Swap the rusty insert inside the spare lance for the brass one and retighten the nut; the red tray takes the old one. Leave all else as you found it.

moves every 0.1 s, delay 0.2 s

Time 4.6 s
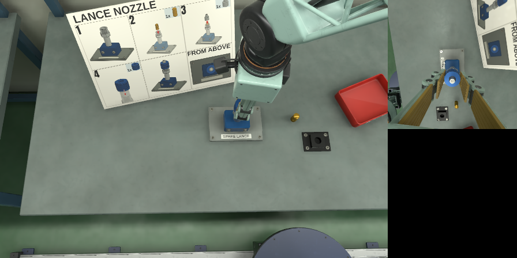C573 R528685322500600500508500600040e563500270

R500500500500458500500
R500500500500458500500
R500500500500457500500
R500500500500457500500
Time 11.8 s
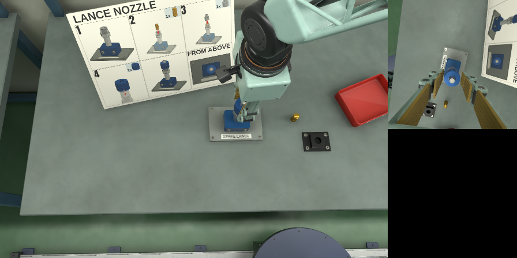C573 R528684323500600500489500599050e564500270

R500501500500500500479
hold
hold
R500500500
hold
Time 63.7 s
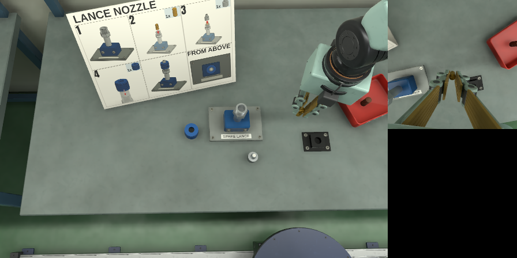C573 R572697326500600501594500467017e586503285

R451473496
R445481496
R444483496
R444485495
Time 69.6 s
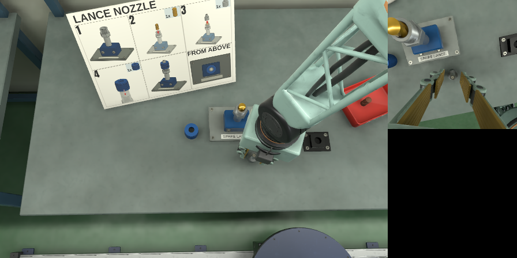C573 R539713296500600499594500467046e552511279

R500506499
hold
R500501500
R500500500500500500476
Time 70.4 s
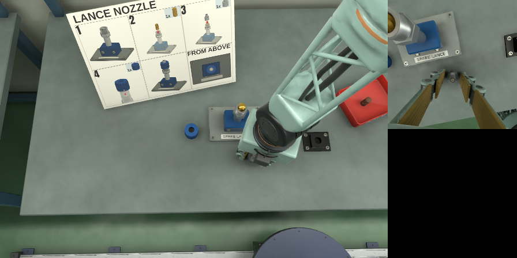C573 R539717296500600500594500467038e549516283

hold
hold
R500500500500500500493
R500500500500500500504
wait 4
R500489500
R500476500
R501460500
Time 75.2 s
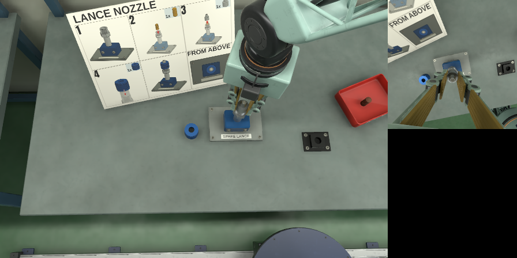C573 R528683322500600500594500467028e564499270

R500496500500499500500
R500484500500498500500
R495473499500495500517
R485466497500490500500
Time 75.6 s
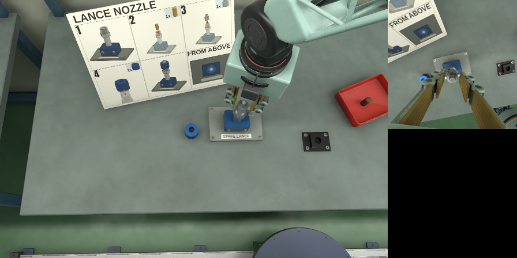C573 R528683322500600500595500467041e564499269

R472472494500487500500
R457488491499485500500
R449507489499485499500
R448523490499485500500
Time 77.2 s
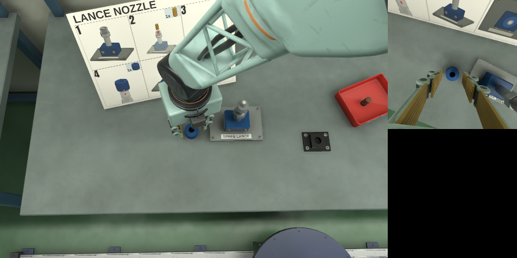C573 R495707315500600500594500533058e535519275

R501509500
R500517500
R500521500
R500517500
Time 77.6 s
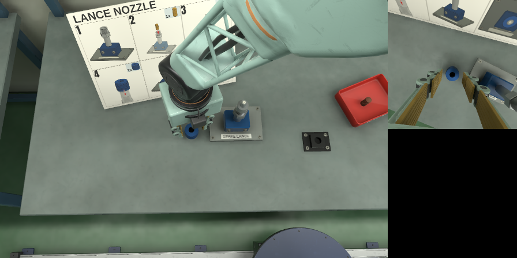C573 R495708315500600500594500533058e534520276

R500512500
R500509500
R500504500
hold
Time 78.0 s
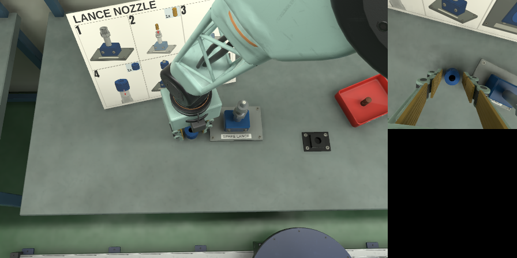C573 R495716315500600500594500533058e531525279

hold
R500500500500500500472
hold
hold
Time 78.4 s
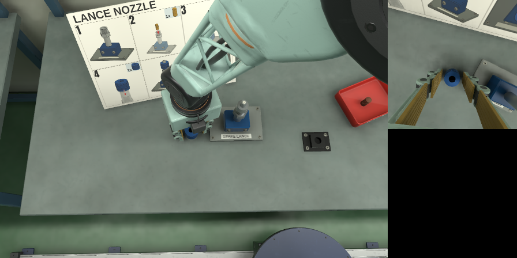C573 R495717315500600500594500533058e531526279

hold
hold
hold
hold
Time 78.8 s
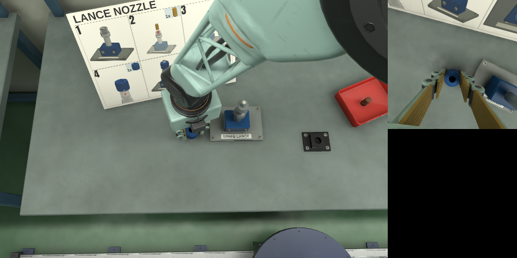C573 R495717315500600500594500533040e531526279

hold
R500487500
R500473500
R501457499
R501450500
R503445500
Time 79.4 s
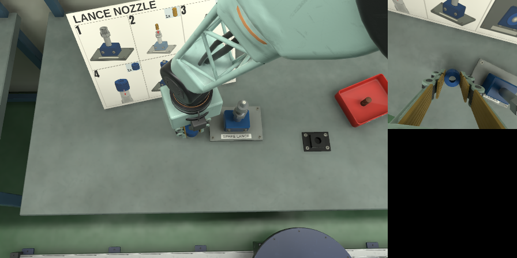C573 R495710315499600500594500533040e533522277

R507444501
R513447503
R520449505
R531456508
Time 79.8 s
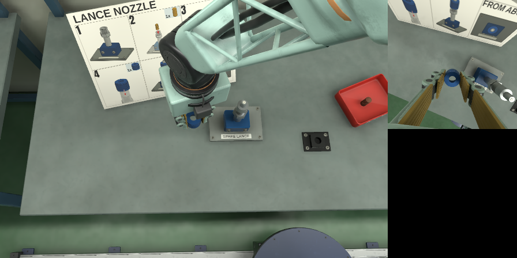C573 R498684316499600501594501533040e547504265

R541466509
R549478511
R552489511
R545502510
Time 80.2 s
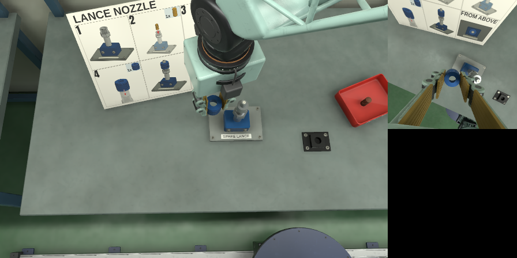C573 R511670318498600500594502533040e559496260

R534514508
R518520505
R507520502
R501512500
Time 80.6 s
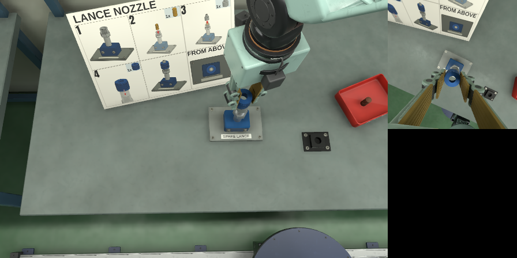C573 R528672322498600499594502533040e569493262

hold
hold
R500500500
hold
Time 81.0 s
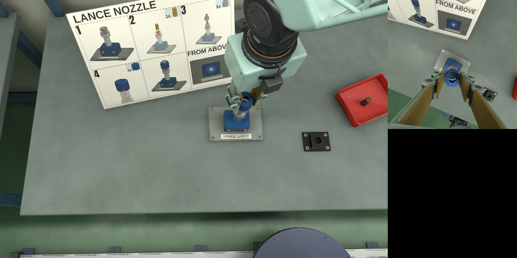C573 R528676322500600500594500533040e567496265

hold
R500503500
R500505500
R500508500
R500509500
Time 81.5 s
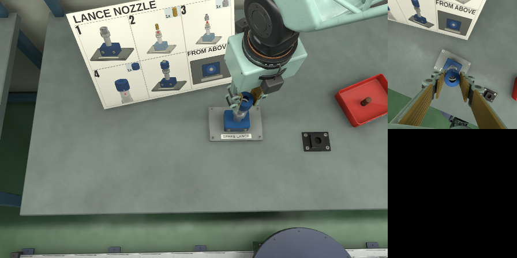C573 R528676322500600500594500533040e567496265

R500510500
R500510500
R500508500
R500506500
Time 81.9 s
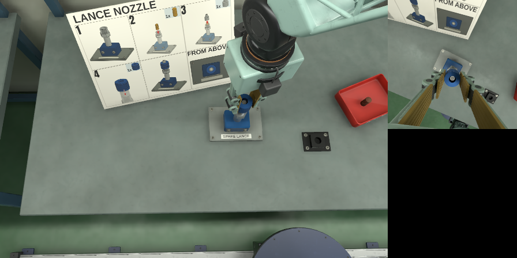C573 R528681322500600500594500533040e565498268

R500505500
R500504500
R500503500
hold
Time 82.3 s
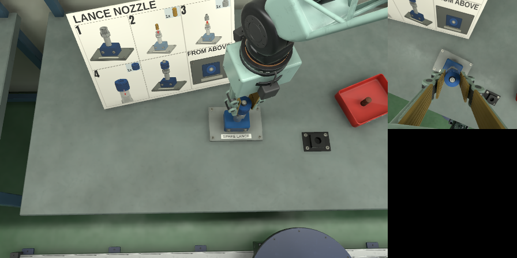C573 R528683322500600500594500533040e564499270

hold
R500502500500517500500
R500502500500535500500
R500502500500543500500
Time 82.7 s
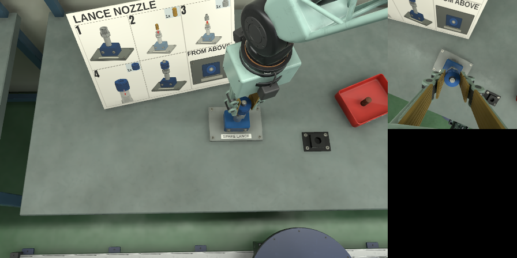C573 R528683323500600500594500533040e564499270

R500502500500543500500
R500502500500543500500
R500502500500543500500
R500502500500543500500
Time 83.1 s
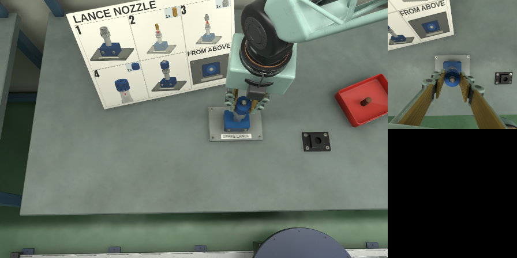C573 R528683323500600500598500479040e564499270

R500502500500544500500
R500502500500544500500
R500502500500543500500
R500502500500543500500
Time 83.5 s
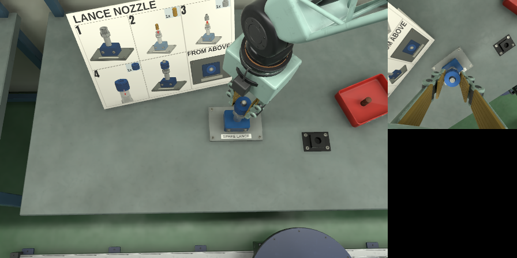C573 R528683322500600500567500425040e564499270

R500502500500543500500
R499502500500543500500
R499502500500543500500
R500502500500544500500
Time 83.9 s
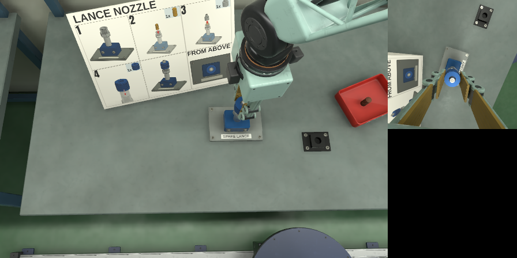C573 R528683322500600500511500401040e564499270

R500502500500543500500
R500502500500543500500
R500502500500543500500
R500502501500544500500
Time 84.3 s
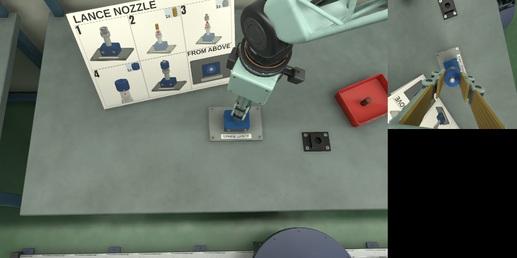C573 R528683322500600500451500413040e564499270

R500502501500543500500
R500502501500543500500
R500502500500543500500
R500502501500543500500
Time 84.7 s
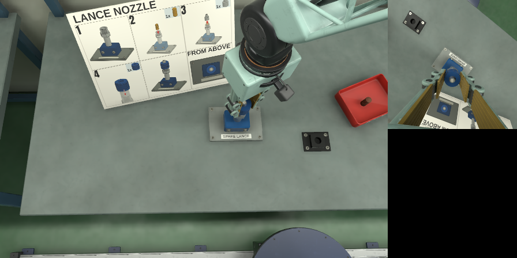C573 R528683322500600500409500458040e564499270

R500502501500544500500
R500502501500544500500
R500502501500543500500
R500502501500543500500
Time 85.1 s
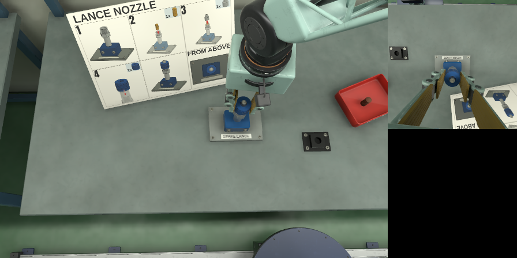C573 R528683322500600500402500519040e564500270

R500502501500543500500
R500502500500543500500
R500502500500543500500
R500502500500544500500
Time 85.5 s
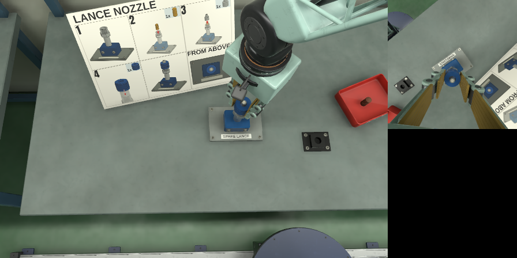C573 R528684322500600500432500573040e564500270

R500502500500544500500
R500502500500543500500
R500502500500543500500
R500502500500543500500
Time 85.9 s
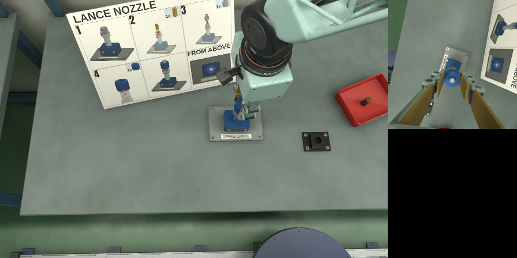C573 R528684322500600500488500599040e564500270

R500502500500543500500
R500502500500535500500
R500502500500523500510
R500502500500512500500
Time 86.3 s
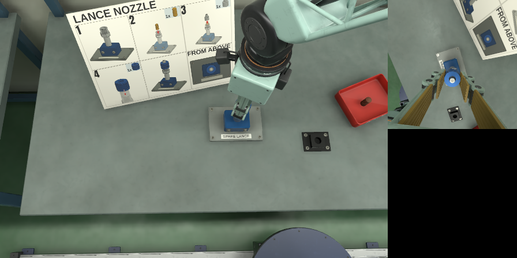C573 R528684322500600500547500588040e564500270

hold
hold
hold
R500500500500489500500
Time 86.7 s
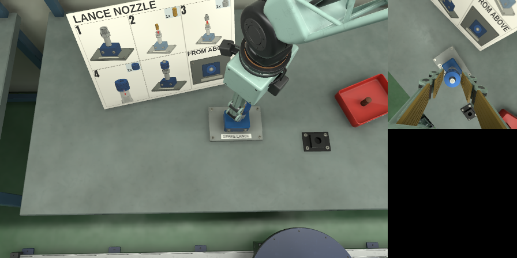C573 R528684323500600500566500575050e564500270

R500500500500473500500
R500500500500462500500
R500500500500458500500
R500500500500458500500
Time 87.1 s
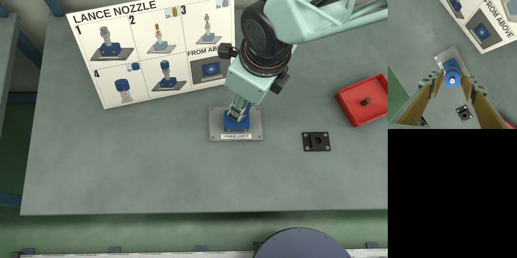C573 R528684322500600500551500586050e564500270

R500500500500458500500
R500500500500458500500
R500500500500458500500
R500500500500459500500
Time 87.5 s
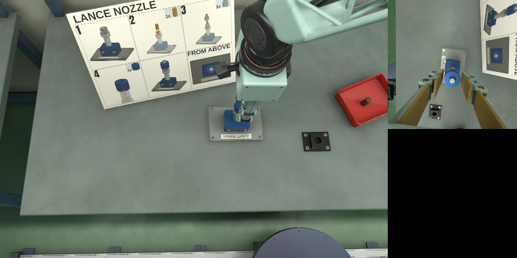C573 R528684322500600500493500600050e564500270

R500500500500459500500
R500500500500459500500
R500500500500458500500
R500500500500458500500
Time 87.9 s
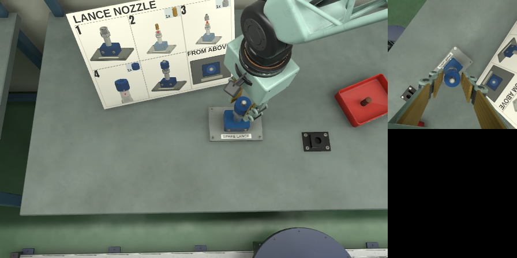C573 R528684322500600500437500578050e564500270

R500500500500459500500
R500500500500459500500
R500500500500458500500
R500500500500458500500
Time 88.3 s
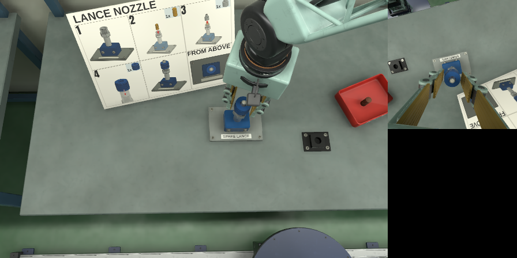C573 R528684322500600500404500527050e564500270

R500500500500458500500
R500500500500459500500
R500500500500459500500
R500500500500459500500
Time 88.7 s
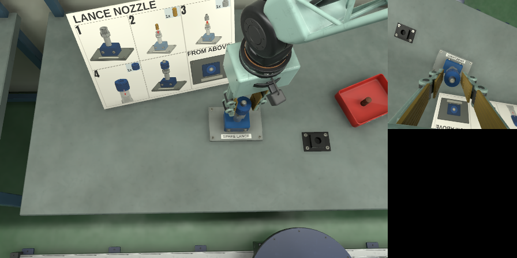C573 R528684322500600500406500467050e564500270

R500500500500458500500
R500500500500458500500
R500500500500459500500
R500500500500459500500
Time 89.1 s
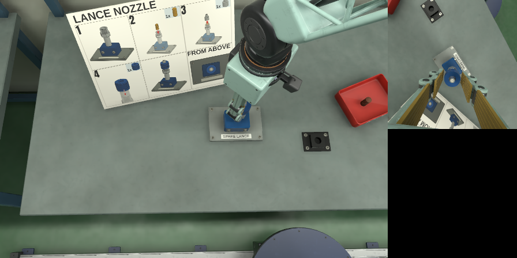C573 R528684322500600500442500419050e564500270

R500500500500458500500
R500500500500458500500
R500500500500459500500
R500500500500459500500
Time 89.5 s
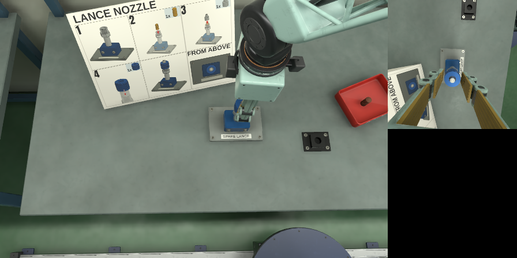C573 R528684322500600500499500400050e564500270

R500500500500458500500
R500500500500458500500
R500500500500459500500
R500500500500463500500
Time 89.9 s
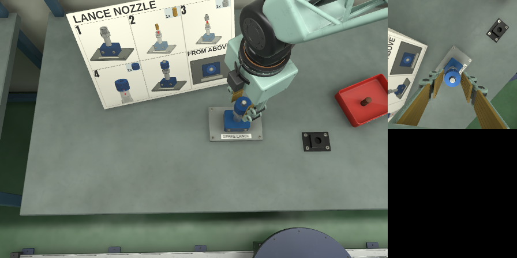C573 R528684322500600500557500418050e563500270

R500500500500477501500
hold
hold
hold
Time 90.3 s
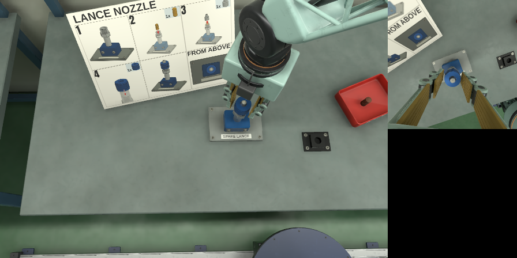C573 R528684322500600500589500455050e564500270

R500499500500500500479
R501498500
hold
R500500500500503500500
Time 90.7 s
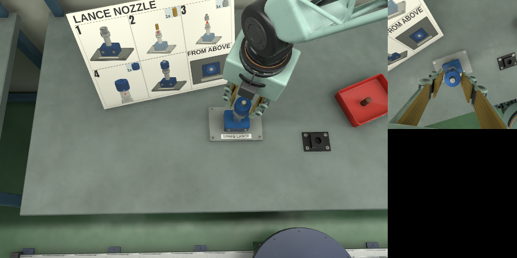C573 R528684322500600500590500456050e564500270

R499500500500517499500
R500500500500532499500
R500500500500540500500
R500500500500542500500
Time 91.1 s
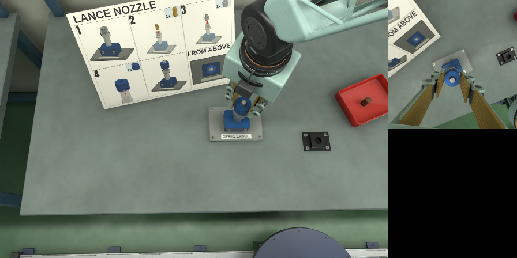C573 R528684322500600500577500437041e564499270

R500500500500542500500
R500500500500541500500
R500500500500541501500
R500500500500541500500
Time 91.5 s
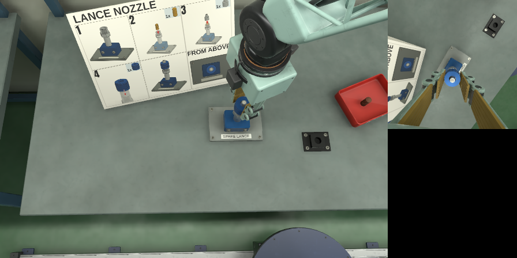C573 R528684322500600500534500406041e564500270

R500500500500541500500
R500500500500541500500
R500500500500541500500
R500500500500541500500
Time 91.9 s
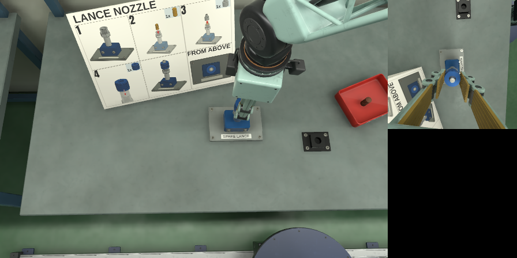C573 R528684322500600500475500403041e564500270

R500500500500541500500
R500500500500541500500
R500500500500541500500
R500500500500541500500
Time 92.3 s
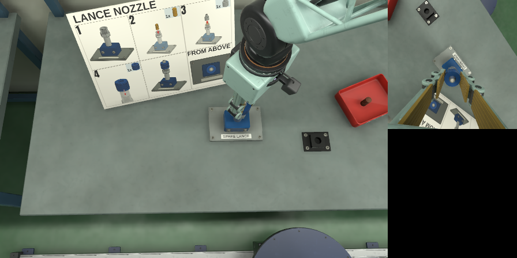C573 R528684322500600500424500435041e564500270

R500500500500541500500
R500500500500541500500
R500500500500541500500
R500500500500541500500
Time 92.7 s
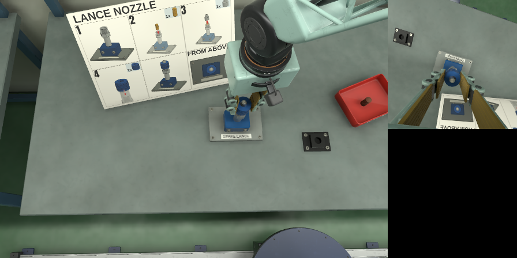C573 R528684322500600500401500489041e564500270

R500500500500541500500
R500500500500541500500
R500500500500541500500
R500500500500541500500
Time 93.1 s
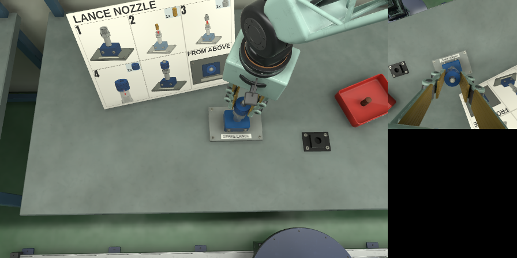C573 R528684322500600500412500548041e564500270

R500500500500541500500
R500500500500541500500
R500500500500541500500
R500500500500541500500
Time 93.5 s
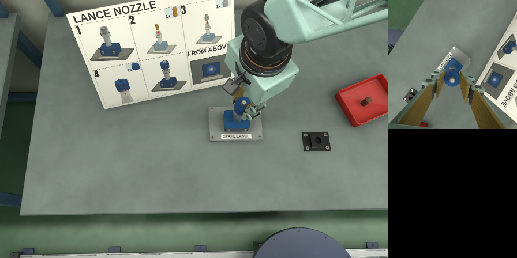C573 R528684322500600500454500589041e564500270

R500500500500541500500
R500500500500541500500
R500500500500541500500
R500500500500541500500
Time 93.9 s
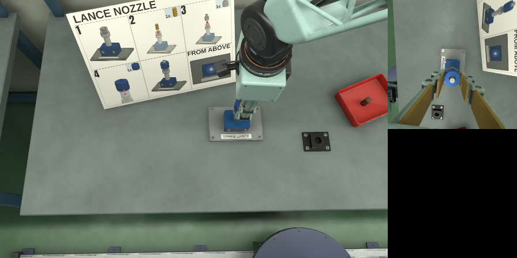C573 R528684322500600500513500599041e564500270

R500500500500534500500
R500500500500522500510
R500500500500510500509
R500500500500503500500
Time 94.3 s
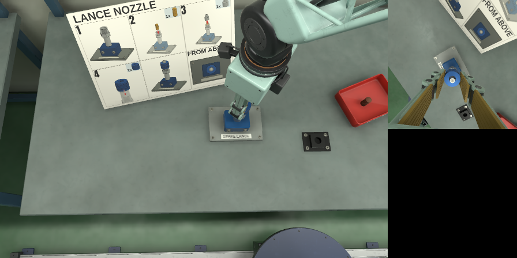C573 R528684322500600500561500579041e564500270

hold
hold
R500500500500489500500
R500500500500473500500
R500500500500462500500
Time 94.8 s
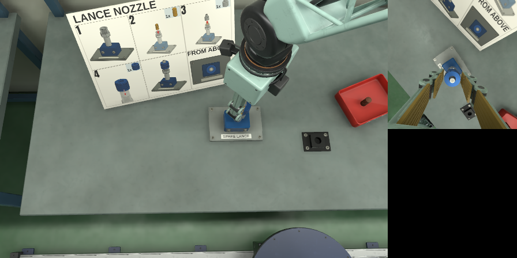C573 R528684322500600500566500576050e564500270

R500500500500458500500
R500500500500458500500
R500500500500458500500
R500500500500458500500
